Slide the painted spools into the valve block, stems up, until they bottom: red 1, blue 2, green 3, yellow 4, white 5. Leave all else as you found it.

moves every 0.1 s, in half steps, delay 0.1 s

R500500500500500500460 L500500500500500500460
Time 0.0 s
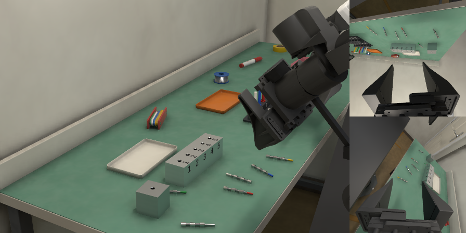C523 R577606523457557430413452514075 L541592449455564563437527427075

R496498499505498505460 L495500503500500500460
R492494500513494513462 L489498510500498500463
R485490501522490521500 L482494516502496500500
R479486501530488530500 L476490523501494502500
R475484502539484536500 L468492532501492502500
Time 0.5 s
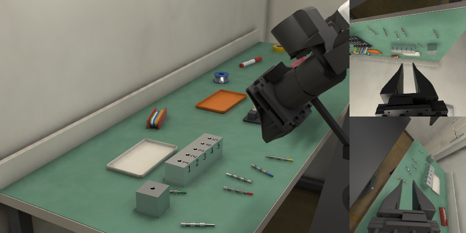C523 R577606522458558430414450511026 L541593450456565562437527427024

R471484501546482540500 L462494538501490502500
R471484499550480540500 L457500543500488500500
R474486498552480541500 L456504549500486500500
R473484500554482541500 L454508555498486500500
R473482502554482543500 L453510559498484500500
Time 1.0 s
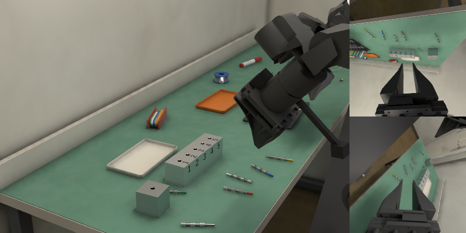C523 R576603520455565439425435486026 L538599456459572557441527424024

R469478503553484545500 L453510561500484502500
R464476506553484545500 L453510563500484502500
R462474505553484547500 L454512565500484502500
R457474507551484547500 L454514565500484500500
R452472505550486549500 L454514565500482500500
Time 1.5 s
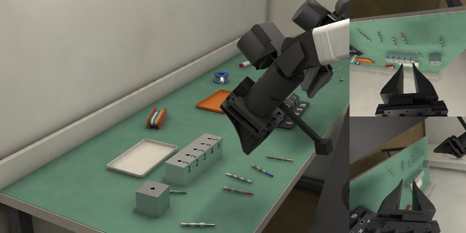C523 R574601518449569449441429463026 L534606464461577550446525420024

R448472504550486549500 L454518565500482500500
R442482503551484547500 L456520566498484500500
R434496503550484542500 L458522564498484500500
R428502502550484542500 L459526562498486500500
R422504500550484542500 L462530559498486500500
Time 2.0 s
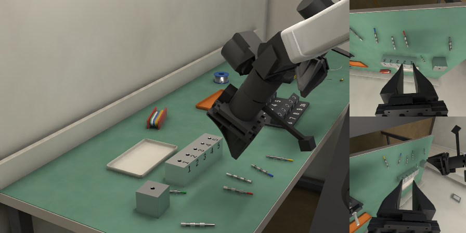C523 R569601516441570459461431439026 L530613473462582543452522415024

R417500495549484544500 L467536554496486499500
R412492492548484550500 L470540549496488499500
R405490486547484552500 L475538544496488501500
R402490479547482554500 L479536538496490501500
R401496475547484552500 L482530533497490503500
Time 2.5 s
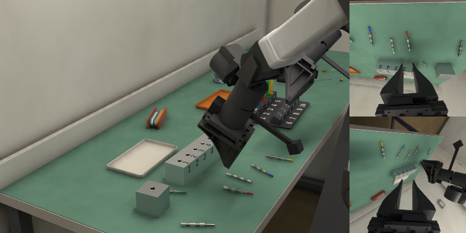C523 R560605512433567468481444420026 L527623479464586536457519412024

R400498471547484552500 L483524529499492504500
R399500464547484554500 L483518527499492504500
R402500461547486554500 L484514525
R406498455547486556500 L484510525501494504500
R413496451546488558500 L484508523
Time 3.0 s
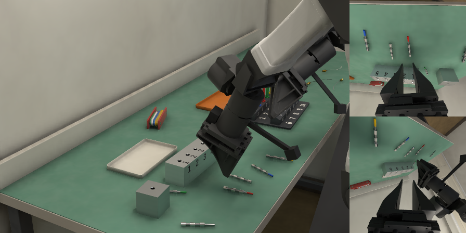C523 R548612504423559476505467406026 L527629481465588531460516410024

R420494446544488558500 L484506523501496504500
R429494444542490557500 L485504521
R439488455536494549500 L487502522
hold
L487498520
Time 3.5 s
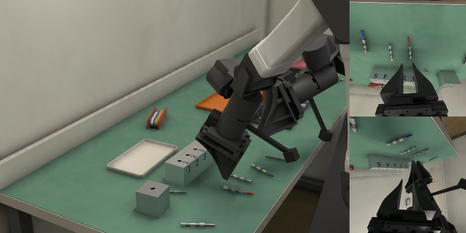C523 R542617495415548480519491402026 L527630481465589530460515409024

R464464498505506524500
hold
hold
L491500514501496504500
L507520496490496498500
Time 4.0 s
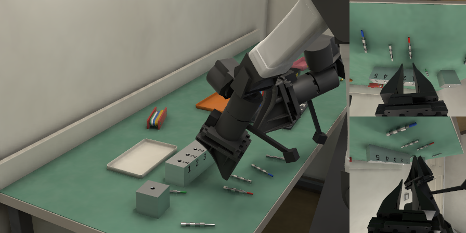C523 R539615495411541482518496402026 L527630481465589530461515409024

L526544475479494491500
L530556466476494486500
L529558464475496486500
L522548466478496489500
L517538473483496492500
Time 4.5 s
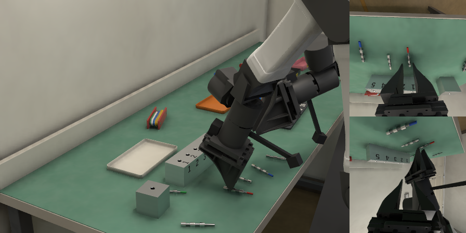C523 R539614495410541482518496402026 L530636479469592523462510408024

hold
hold
L508520485490498498482
hold
L509520490493498496500
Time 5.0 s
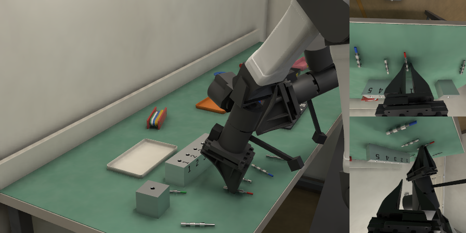C523 R539614495410541482518496402026 L530638476469593519463506407007

hold
R488486497503502507500 L509512496497498495500
R499468506507500516500 L498474510508500500497
R511446515512500527500 L481430520520500501500
R519426523518500537500 L463390510527496492500
R524412530523502544500 L445360497529490480500
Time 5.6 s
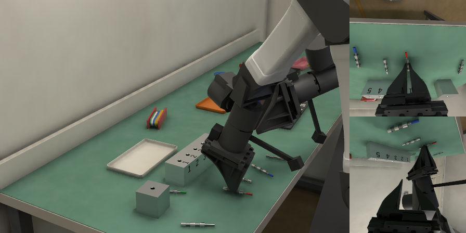C523 R540612496409537483519501402026 L529635476470593521464509407007

R511400523526506549500 L441370482524486469500
R498400510527508551500 L459406466514486456500
R482422481532508548500 L496436456505490442500
R469444456534508547500 L524452458501490433500
R462466434535510543500 L536456480503488427500
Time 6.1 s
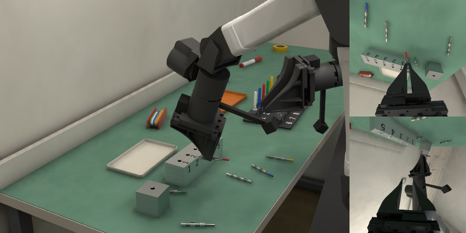C523 R542600495403518485518517403026 L516616473478593530478525406007

R457474418534510541500 L538454503507484428500
R460464423523512540500 L542452522506480430500
R461456440514512538500 L544450539506476430500
R453464473507514530500 L549450553504476431500
R449476500503514521500 L550454557503478433500
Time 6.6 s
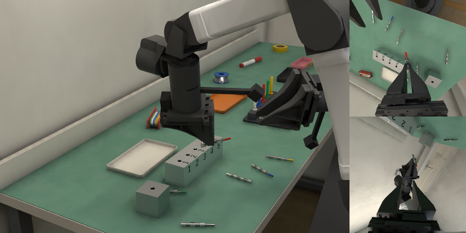C523 R536600480401504488512538408026 L517608476508594532496532405007

R451486507501508515500 L547464544501484445500
R456490504500502510500
R467494499
hold
L516494510
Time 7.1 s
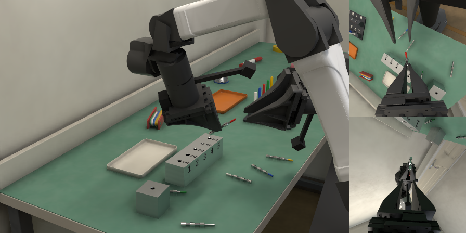C523 R530599482400498493506539408026 L523604481527590533510532406007

hold
R489498487
R478510487500496500500
R468522486499496496500 L506498512
R460526489499496494500
R459528490
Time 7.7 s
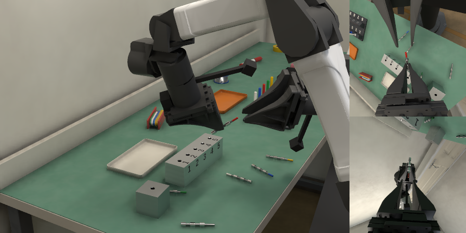C523 R528599481400497492506539408026 L523603481528590533511532406007

R467528490
R476528488
hold
hold
hold
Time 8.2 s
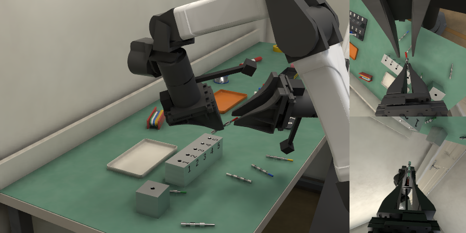C523 R524600481400498493506539408026 L523603481528590533511532406007

hold
R492516492501498496474
hold
hold
hold
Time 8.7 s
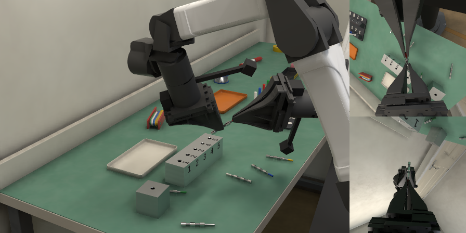C523 R523601481400498492506538408003 L523603481527590533511531406007

L506498512501498494513
hold
hold
hold
R490510491499496494500 L503496507501498494504
